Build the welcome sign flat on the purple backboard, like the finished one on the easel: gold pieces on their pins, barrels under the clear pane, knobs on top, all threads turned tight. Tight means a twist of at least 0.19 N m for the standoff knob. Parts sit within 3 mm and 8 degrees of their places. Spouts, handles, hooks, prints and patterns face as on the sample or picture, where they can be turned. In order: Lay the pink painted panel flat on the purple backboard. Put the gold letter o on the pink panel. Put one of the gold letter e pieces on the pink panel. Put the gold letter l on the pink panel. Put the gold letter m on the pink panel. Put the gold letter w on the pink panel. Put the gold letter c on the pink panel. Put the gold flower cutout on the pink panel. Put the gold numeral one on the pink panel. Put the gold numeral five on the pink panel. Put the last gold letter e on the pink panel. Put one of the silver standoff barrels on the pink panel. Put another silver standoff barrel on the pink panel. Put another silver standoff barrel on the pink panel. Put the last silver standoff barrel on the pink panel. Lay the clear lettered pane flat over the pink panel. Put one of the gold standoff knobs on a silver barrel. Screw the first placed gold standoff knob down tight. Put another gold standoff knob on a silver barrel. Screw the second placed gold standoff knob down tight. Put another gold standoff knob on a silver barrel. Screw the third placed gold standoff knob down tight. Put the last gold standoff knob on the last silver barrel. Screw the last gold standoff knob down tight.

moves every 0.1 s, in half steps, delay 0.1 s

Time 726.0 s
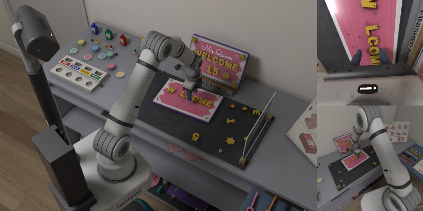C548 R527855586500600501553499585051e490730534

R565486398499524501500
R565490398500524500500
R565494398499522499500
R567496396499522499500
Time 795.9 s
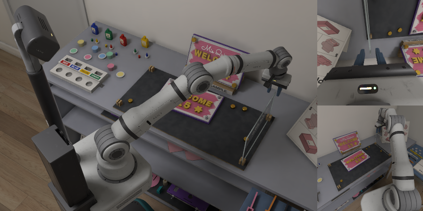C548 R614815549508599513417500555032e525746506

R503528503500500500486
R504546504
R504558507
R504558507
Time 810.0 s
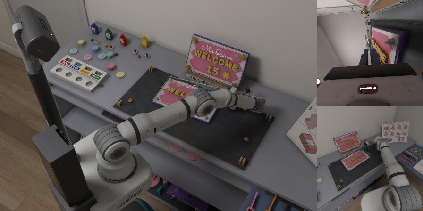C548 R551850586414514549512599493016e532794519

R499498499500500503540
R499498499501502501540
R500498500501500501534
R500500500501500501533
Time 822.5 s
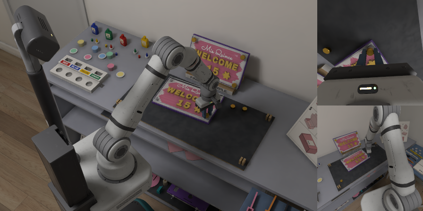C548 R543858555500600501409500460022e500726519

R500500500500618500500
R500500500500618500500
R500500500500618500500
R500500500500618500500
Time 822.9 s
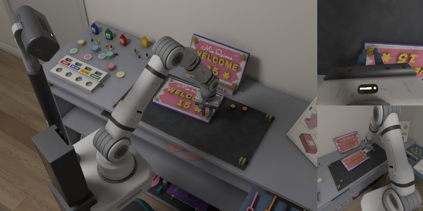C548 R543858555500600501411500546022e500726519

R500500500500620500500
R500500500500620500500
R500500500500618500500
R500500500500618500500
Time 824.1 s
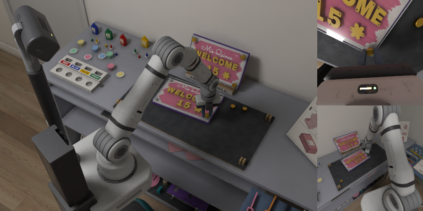C548 R543858555500600500600500499022e500726519

R500500500500610500500
R500500500500568500500
R500500500500524500500
hold
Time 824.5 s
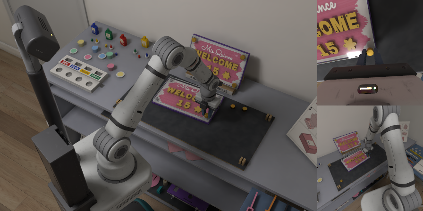C548 R543858555500600500580500440022e500726519

hold
R500502500500452500510
R500504500500402500508
R500504500500382500500
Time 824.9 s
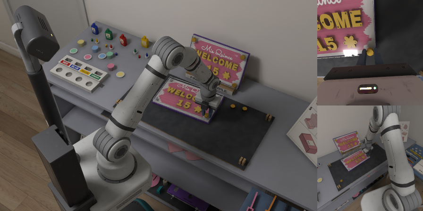C548 R543858555500600500592500460022e500726519

R500504500500380500500
R500500500500382500500
R499498499500382500500
R500498500500382500500
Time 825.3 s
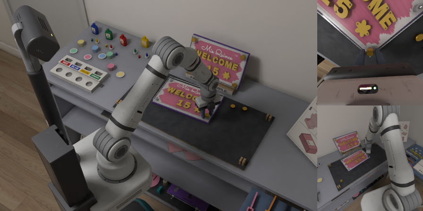C548 R543859555500600500588500547030e500726519

R500500500500382500500
R500500500500382500500
R500500500500382500500
R500498500500382500500
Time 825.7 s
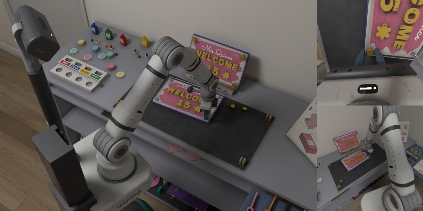C548 R543859555500600501530499595030e500726519

R500498500500382500500
R499500499500382500500
R500500500500382500500
R500500500500382500500
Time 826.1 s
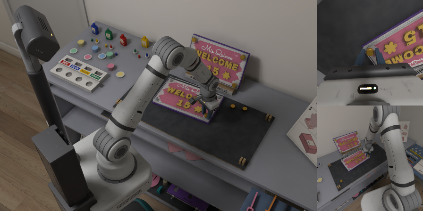C548 R543858555500600501436499576030e500726519

R500500500500382500500
R500500497499382499500
R501500499499382499500
R500498500500382500500
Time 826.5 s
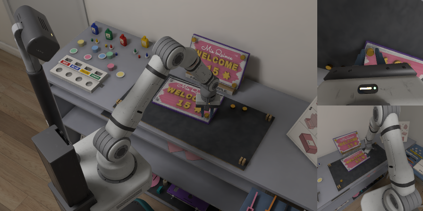C548 R543859555500600500400500498030e500726519

R499500501500382500500
R500500500500382500500
R500500500500382500500
R500498500500382500500
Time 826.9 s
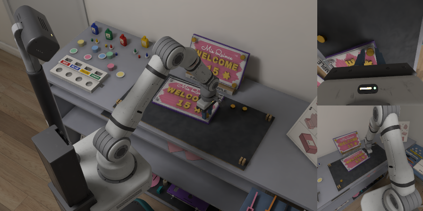C548 R543859555500600500439500421030e500726519

R500498500500382500500
R500500500500382500500
R500500500500390500470
R500500500500426500500
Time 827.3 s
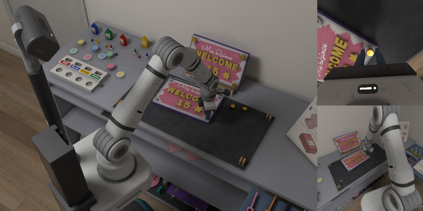C548 R543859555500600500523500403030e500726519

R499500499500476500500
R499500499500540500500
R499500499500592500500
R499500499500616500500
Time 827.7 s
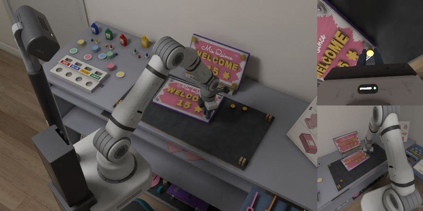C548 R543858555500600500522500402022e500726519

R500500500500620500500
R500500500500620500500
R500500500500618500500
R499500501500618500500
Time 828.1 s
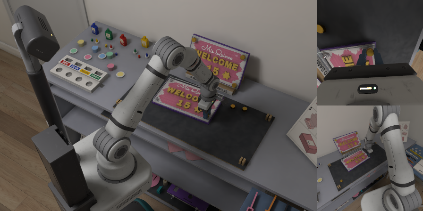C548 R543859555500600500437500422022e501727519

R499500501500620500500
R500500500500620500500
R500500500500618500500
R500500500500618500500
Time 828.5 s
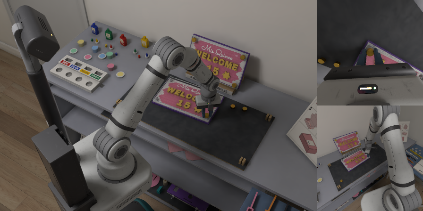C548 R543859555500600500400500501022e501727519

R501500501499620499500
R501500501499620499500
R501500501500618497500
R501500501500618497500
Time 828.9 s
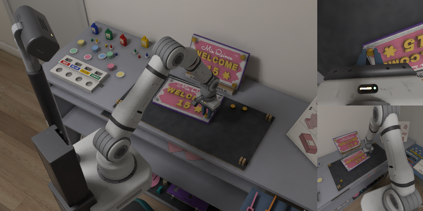C548 R543859555499600500430499571022e501727519

R501500501500618500500
R501500501500618500500
R501500499499620499500
R501500499500620500500
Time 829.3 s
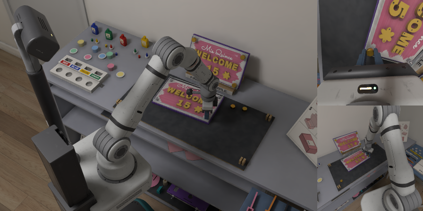C548 R543859555500600501523500597022e501727519

R501500499500618500500
R501500499500618500500
R501500499500620500500
R501500499500620500500
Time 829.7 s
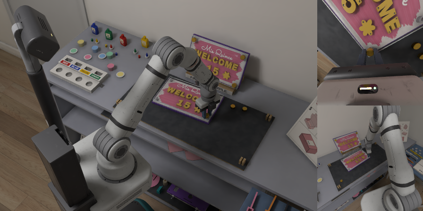C548 R543859555500600501590500543022e501726519

R501500499499618501500
R501500499499618501500
R499500499500610500500
R499500499500570500500
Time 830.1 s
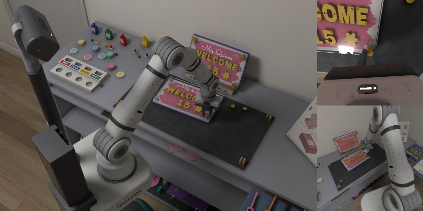C548 R543859555500600501590500457021e501727519

hold
R499500499500504500500
hold
hold
R499500499500450500510
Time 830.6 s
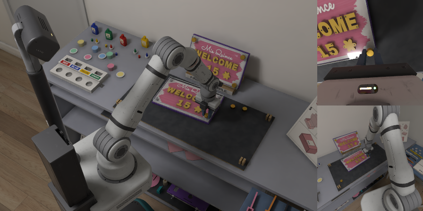C548 R543859555500600501579500439022e500726519

R499500499500400500508
R499500499500382500500
R500500500499382501500
R500498500500382500500
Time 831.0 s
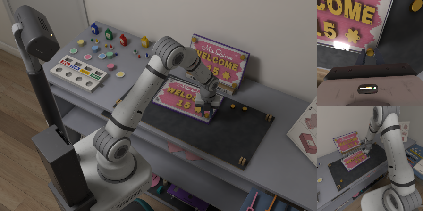C548 R543859555500600501598500482027e500726519

R500500500500382500500
R500498500500382500500
R500500500500382500500
R500500500500382500500
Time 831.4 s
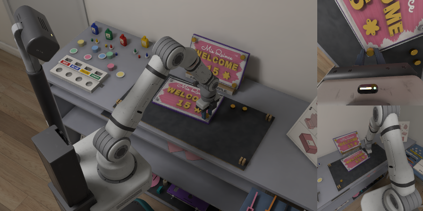C548 R543859555500600500568500573030e500727519

R500500500500382500500
R500500500500382500500
R500500500500382500500
R500498500500382500500
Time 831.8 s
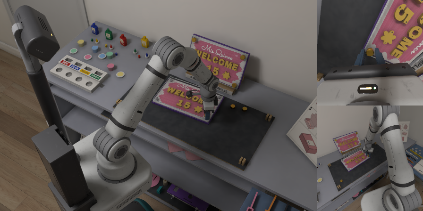C548 R543859555500600501486499599030e501727519

R500498500500382500500
R500500500500382500500
R500500500500382500500
R500500500500382500500
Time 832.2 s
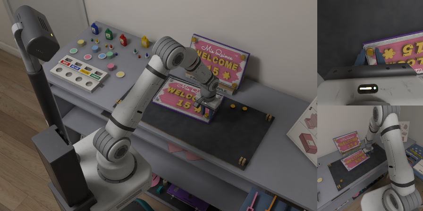C548 R543859555500600501414500551030e501727519

R500498500500382500500
R500500500500382500500
R500500500500382500500
R499500499500382500500
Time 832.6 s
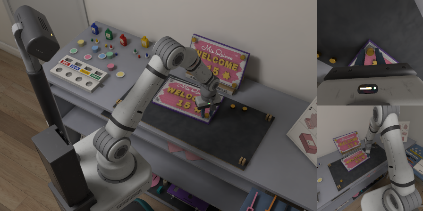C548 R543859555500600501406500465030e501727519

R500498500501382499500
R500498500501382499500
R500500500500382500500
R500500500500382500500
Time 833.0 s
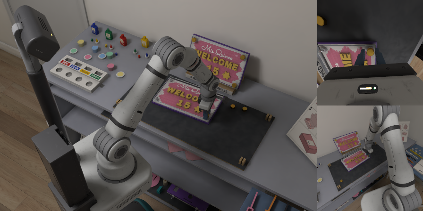C548 R543859555500600501468501405030e500726519

R500500500500388500470
R499500499500426500500
R499500499500476500500
R500500500500540500500
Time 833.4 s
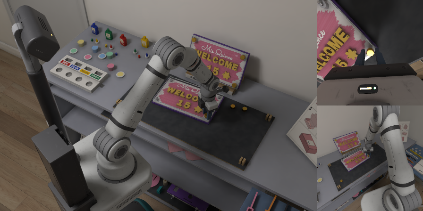C548 R543859555500600500542500409027e501727519

R500498500500594500500
R500498500500616500500
R500498500500618500500
R500498500500618500500
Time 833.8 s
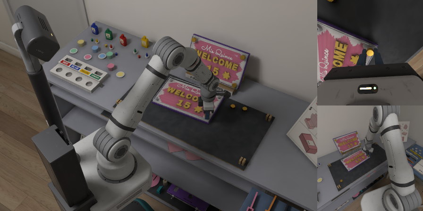C548 R543859555500600501489500401022e501727519

R500498500500620500500
R500500500500620500500
R500500500500618500500
R500498500500618500500
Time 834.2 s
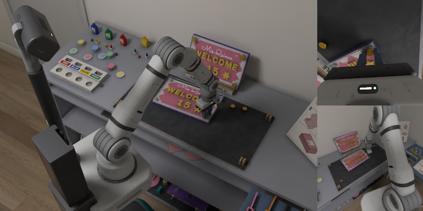C548 R543859555500600501415500447022e501727519

R500498500500620500500
R500498500500620500500
R500498500500618500500
R500500500500618500500
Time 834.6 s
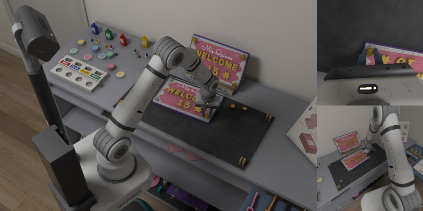C548 R543859555500600501406500534022e501727519

R500500500500620500500
R500498500500620500500
R500498500500618500500
R500498500500618500500
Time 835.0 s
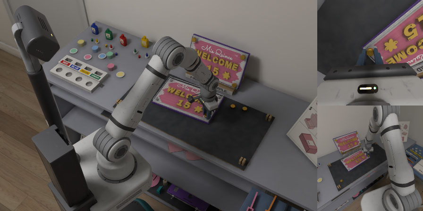C548 R543859555500600501468500595022e501727519

R500498500500620500500
R500500500500620500500
R500500500500618500500
R500498500500618500500
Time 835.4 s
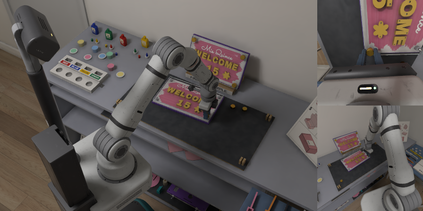C548 R543859555500600500554500584022e501727519

R500498500500620500500
R500498500500620500500
R500498500500618500500
R500500500500618500500
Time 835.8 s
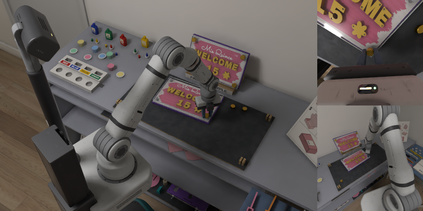C548 R543859555500600500599500510022e501727519

R500500500500610500500
R500498500500570500500
hold
R500498500500504500500
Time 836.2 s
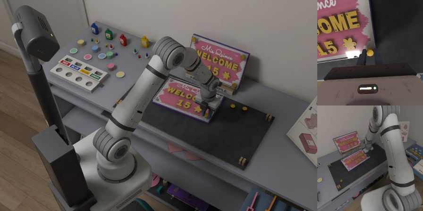C548 R543859555500600500581500441022e501727519

hold
hold
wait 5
R500496500500450500510
R500496500500400500508
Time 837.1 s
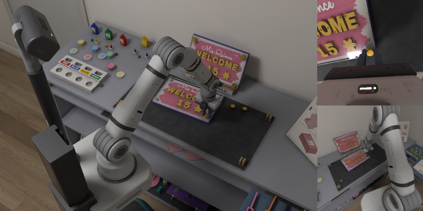C548 R543859555500600500582500443022e501727519

R500496500500384500500
R500498500500382500500
R500500500501382501500
R500502500501382501500
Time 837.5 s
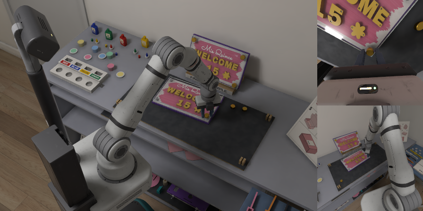C548 R543859555500600500596500527030e500726519

R499500499500382500500
R499500499500382500500
R500500500500382500500
R500500500500382500500
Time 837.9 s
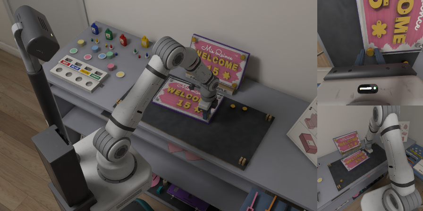C548 R543859555500600500540500592030e501727519

R500498500500382500500
R500498500500382500500
R500500500500382500500
R500500500500382500500
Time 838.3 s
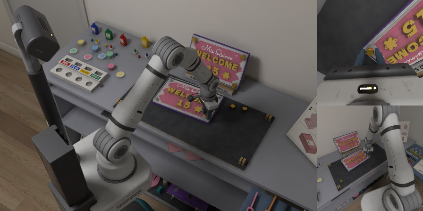C548 R543859555500600500464500593030e501727519

R500500500500382500500
R499500499500382500500
R499500499500382500500
R500498500500382500500
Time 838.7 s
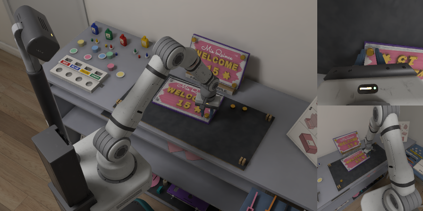C548 R543859555500600500402500519030e501727519

R500498500500382500500
R500500500500382500500
R500500500500382500500
R500500500500382500500
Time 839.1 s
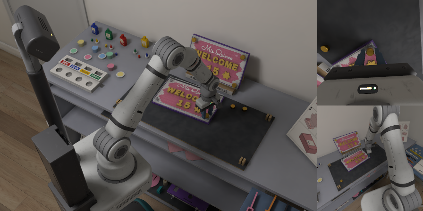C548 R543859555500600500423500436030e501727519

R500500500500382500500
R500500500500382500500
R500500500500382500500
R500498500500390500470
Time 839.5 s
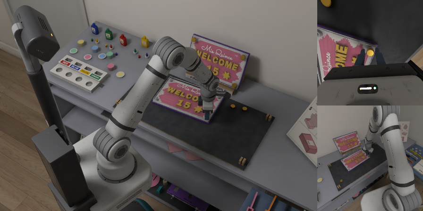C548 R543859555500600500502500400030e501727519

R500498500500428500500
R500500500501476501500
R500500500503540500500
R500500500501592499500
